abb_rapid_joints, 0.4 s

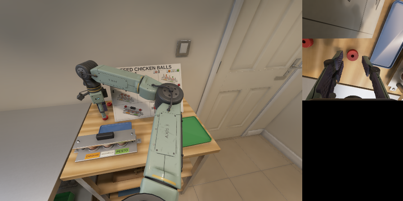R joints 28 103 -80 91 -76 99 -39, 728 177 56, 0 0 -100, -97 -26 0, 44. Torso joints 592. Base. Camera 242 -14 476, 79 -13 -60, -17 -99 0
MoveAbsJ [27.6,103.0,-80.4,91.0,-76.5,99.3,-39.2], vmax, fine, tool0;
g_MoveTo 43.8;
Set_torso [591.7];
Set_base [0.0,0.0,0.0];

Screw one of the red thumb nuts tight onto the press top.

MoveAbsJ [27.9,101.8,-81.4,92.0,-77.7,98.0,-38.8], vmax, fine, tool0;
Set_base [-0.1,0.0,0.0];
